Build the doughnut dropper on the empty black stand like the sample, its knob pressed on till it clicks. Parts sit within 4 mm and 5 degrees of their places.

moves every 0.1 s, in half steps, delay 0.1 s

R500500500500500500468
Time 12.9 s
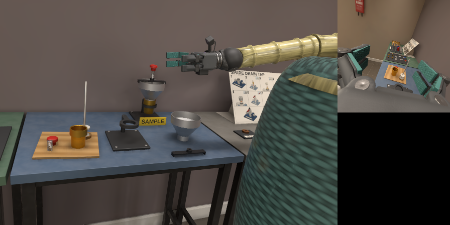C518 R506527470409510460461505592112e675494503

R492502502500502498500
R482504505500504496500
R459512510503506490500
R437520510505510484500
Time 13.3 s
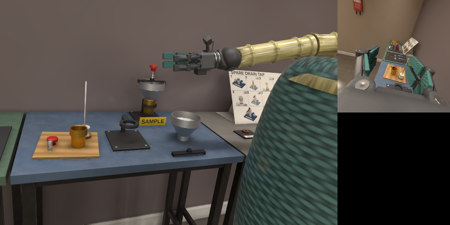C518 R501528472408514463463506593080e670491504

R416526505507512480500
R404530498507514476500
R401534488509512477500
R401538478509510477500
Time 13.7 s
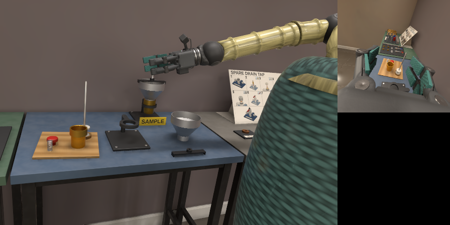C518 R481535472409531472473506596080e646480506

R406540470507510478500
R408540464507510480500
R412544459507510480500
R415546453507510480500
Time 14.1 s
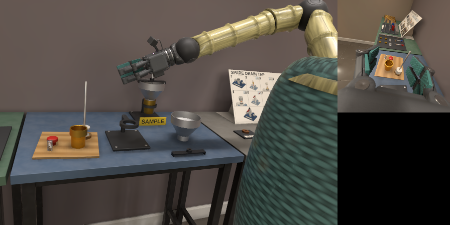C518 R461544464414546480480504598080e618472504

R419548447507510480500
R423550447505510478500
R427554447503512478500
R427558445505516476500e367460422
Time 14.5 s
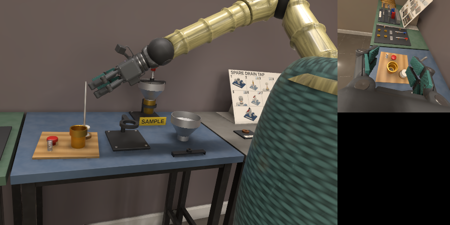C518 R444556452421560489488503599080e590465493

R434562460504520474500e372458404
R445560477502524474500e386464403
R462554498502526474500e409482422
R477548519502528474500
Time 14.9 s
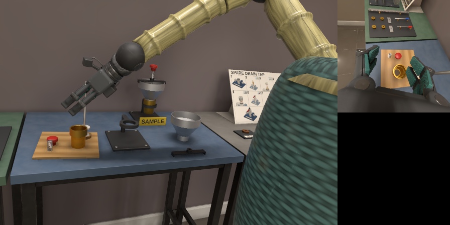C518 R431569447434575502506502600080e565458474

R490542535499528476500
R501536546497528478500
R505528542497524482500
R506520530499518486500
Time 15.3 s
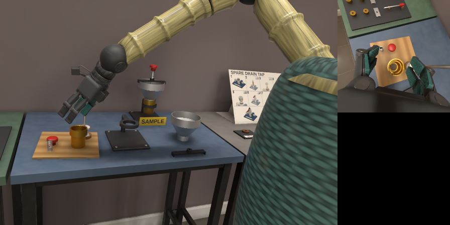C518 R430577456449585513526501597080e557463473

R505512516500510492500
R502502506
hold
hold
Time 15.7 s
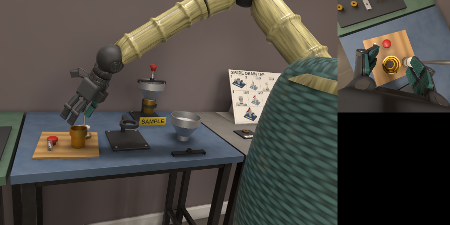C518 R431579458453587515530500595080e556464473

R500502500
R500510502500500498500
R498520502
R498536504
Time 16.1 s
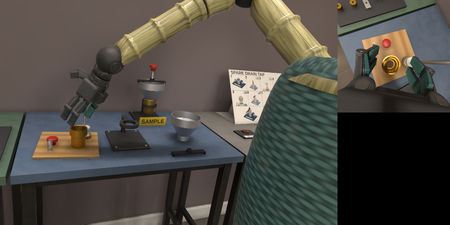C518 R431581458454587515530500595080e555465474

R498546502
R500540500
R500526500500500500460
R500512500500500500460
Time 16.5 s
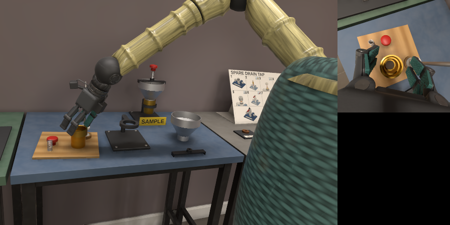C518 R431590459454587515530500595079e551468473

R500506500500500500460
R500502500500500500460
R500502500500500500490
R500502500500500500490
R500502500500500500490
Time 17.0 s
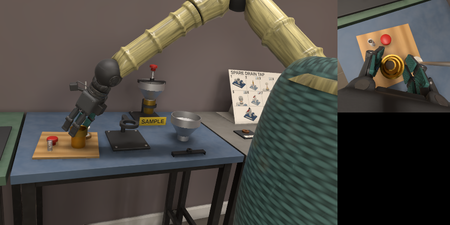C518 R431590459454587515530500595057e551468473

hold
hold
R500492500
R502478500
R514458499500502502500
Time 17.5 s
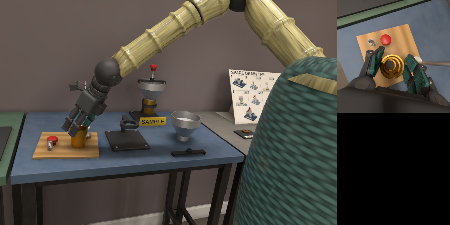C518 R431588459454587515530500595057e552467473

R530442498500504500500e541460492
R550432495500506500500
R568434496500508500500
R582438501500510500500
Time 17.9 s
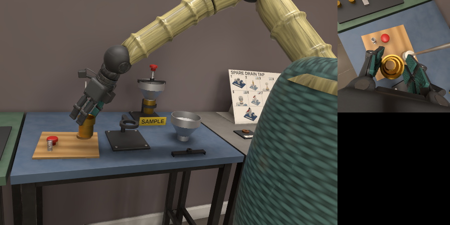C518 R441575458454587517535500594057e564457471

R588446507500512498500
R589458519500512498500
R588470533500512498500
R587482545500512498500
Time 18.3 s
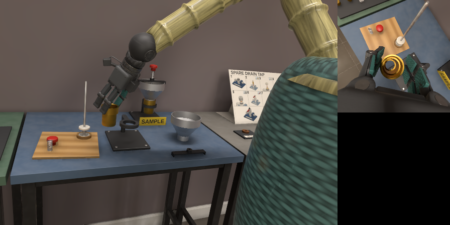C518 R461566463456587521543500590057e582447471

R585490553500510498500e575484513
R573496553500508498500
R559500548500506500500
R540502535500506500500
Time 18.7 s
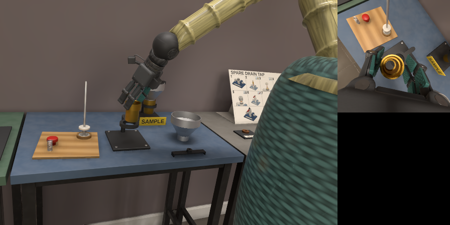C518 R476565474457587524548500588057e597445475

R525500522
R511500509
hold
hold
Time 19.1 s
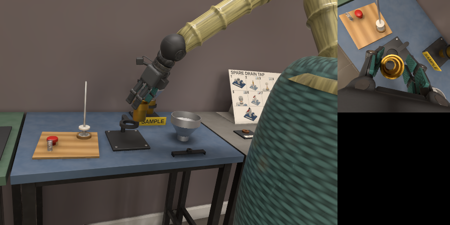C518 R480566477457587525549500587057e601445476

hold
R494498506496500502500
R489500513490500505500
R485504521479500511500
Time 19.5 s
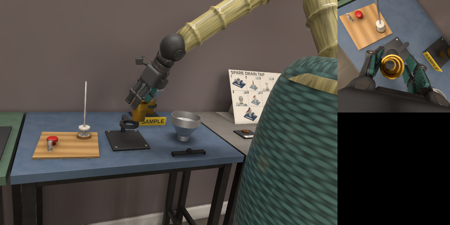C518 R478566478456587521549503587057e602447479

R480506525473500516500
R478506527473500516500
R478510525475500515500
R485512519485500511500
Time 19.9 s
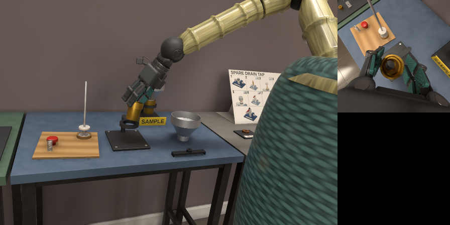C518 R474568484447585504548526584057e609462495

R493512512
R496508502
R498508498
R502508500
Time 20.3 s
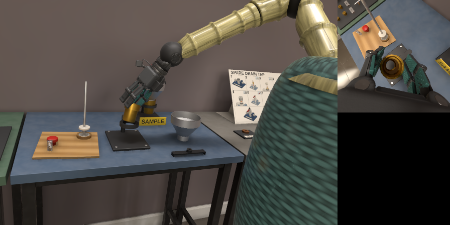C518 R472571485445583503547529583057e608465497

R504506502
R504502504
R504502504
R504502504
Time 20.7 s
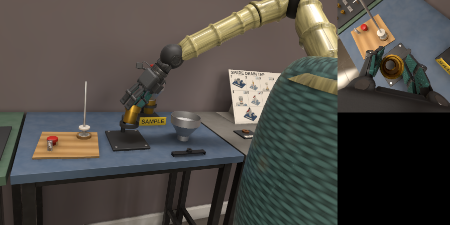C518 R473572486445583503547529583057e609465498

R504502504
R502504502504500496500
R500506500508500493500
R498506494515500491500
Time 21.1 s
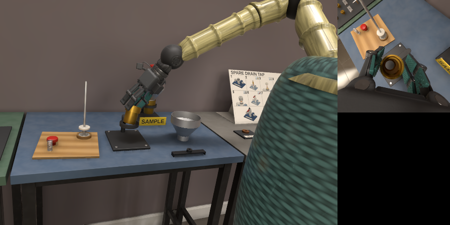C518 R473573486446584504548527584057e607464497

R496504492521498489500
R495502490523500485500
R493502488523500485500
R495504488521500487500e440456434
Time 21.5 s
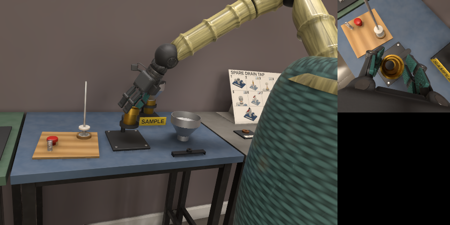C518 R471574484453587517549510587057e596455485

R495504488519500489500e446464441
R496500492512500493500
hold
hold
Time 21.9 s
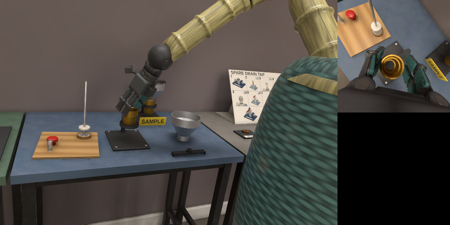C518 R471575482458587525549499587057e588450477

R500504498
R500512498
R500524498
R500530498
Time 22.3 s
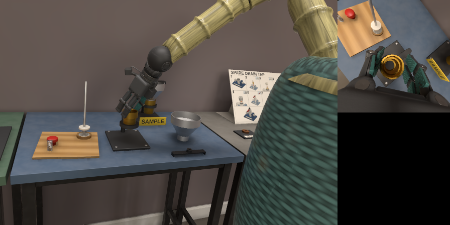C518 R470578482458587525549499587057e586450477

R500526498
R502516498
R502506498
R500504500500500500519
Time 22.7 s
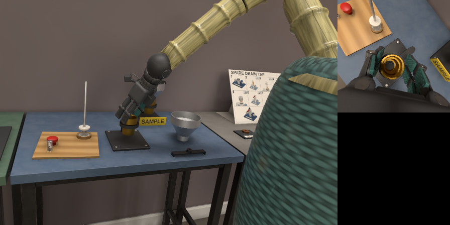C518 R471583482458587525549499587057e583451477

hold
hold
hold
hold
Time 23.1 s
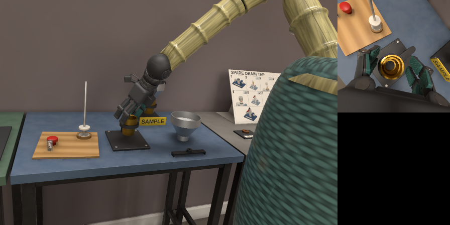C518 R470583482458587525549499587076e583452477

hold
R500488500
R500476500
R500464498
R504458500
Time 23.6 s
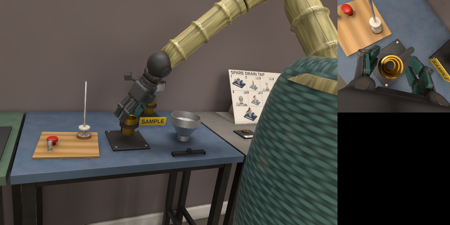C518 R471579482458587525549499587076e586450477

R519462509500502500500
R541472519500504500460
R564482530500508500500
R580488539500510500500e572484500
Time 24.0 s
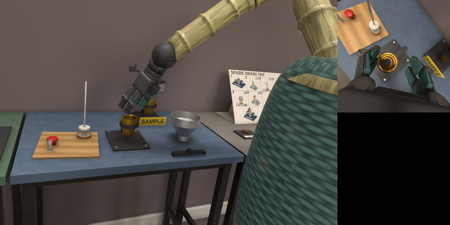C518 R477572485458587526551499586070e598448478

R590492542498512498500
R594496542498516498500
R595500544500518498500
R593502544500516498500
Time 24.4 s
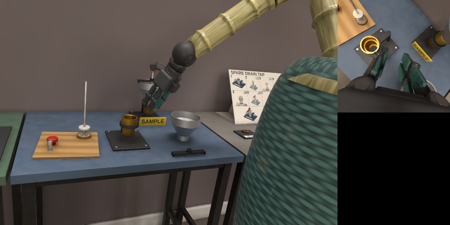C518 R497571495461587529560500580036e616445479

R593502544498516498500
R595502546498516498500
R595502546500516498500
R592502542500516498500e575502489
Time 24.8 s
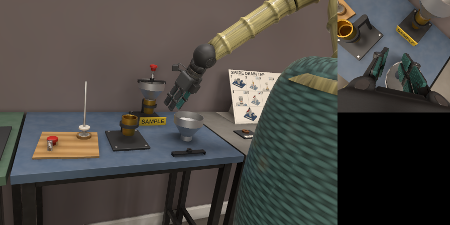C518 R518571505465588532569501572036e635447480

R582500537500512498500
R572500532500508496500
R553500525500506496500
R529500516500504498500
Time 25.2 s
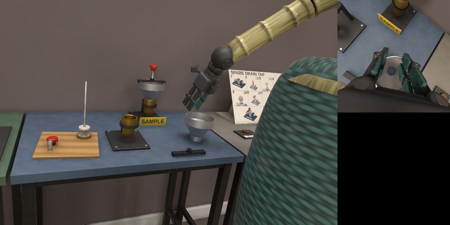C518 R535571513468588535574500567036e649449478

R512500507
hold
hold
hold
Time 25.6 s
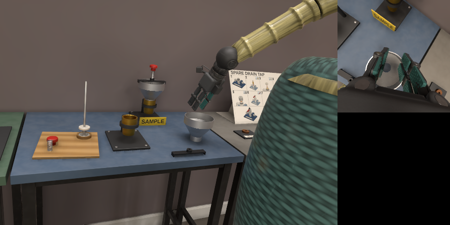C518 R538572514469588535575500566036e651449478

R506500500
R518500501
R536500504
R550502507
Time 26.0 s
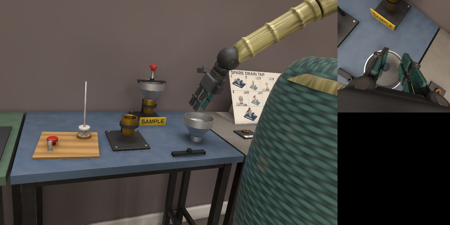C518 R541572515469588535575500566036e656450477

R550508507
R542512505
R526526504
R512540501
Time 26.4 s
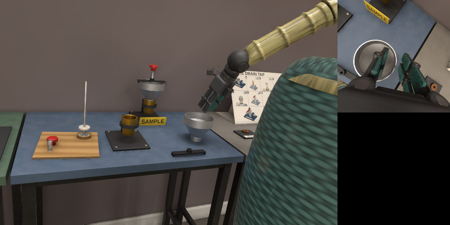C518 R551574516469588535575500566036e664453477

R502546500
R500544500
R502536498
R500524498500500500464
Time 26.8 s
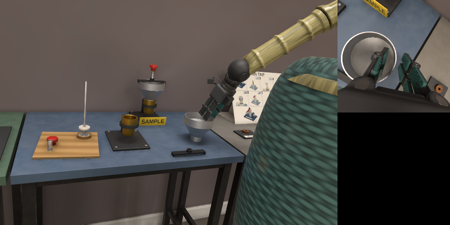C518 R552584517469589535575500566036e660456482

R500512498
R500504500
hold
hold
